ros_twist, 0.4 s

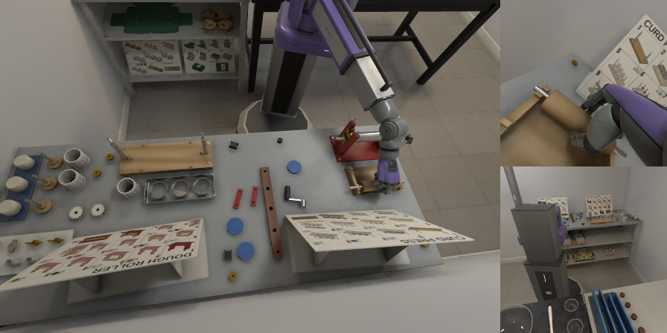R 701 362 898, 8 3 -100, 95 29 9, 34, tips 15 21 122, 24 70 123, 6 70 123, -8 29 69, -16 30 60. Base. Camera 1108 -139 1705, -44 0 -90, -15 99 7

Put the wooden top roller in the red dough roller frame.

twist: {linear: {x: 0.000, y: -0.001, z: 0.075}, angular: {x: 0.00, y: 0.00, z: 0.00}}
gripper: {position: 0.019}
thumb: {thumb_x: 0.000, thumb_y: 0.000, thumb_z: 0.000}
index: {index_x: 0.000, index_y: 0.000, index_z: 0.000}
middle: {middle_x: 0.000, middle_y: 0.000, middle_z: 0.000}
ring: {ring_x: 0.000, ring_y: 0.000, ring_z: -0.007}
little: {little_x: -0.002, little_y: 0.001, little_z: -0.003}
cmd_vel: {linear: {x: 0.000, y: 0.000}, angular: {z: 0.000}}
